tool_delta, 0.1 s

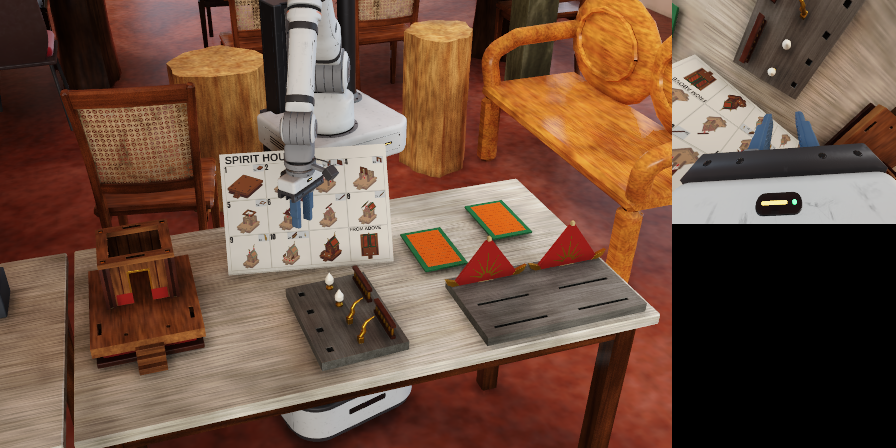R -94 891 1483, -1 100 0, -55 -1 -83, 32. Base. Camera 1105, -1 52 85, 100 2 0

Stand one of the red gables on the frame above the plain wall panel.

R546466502500501487500
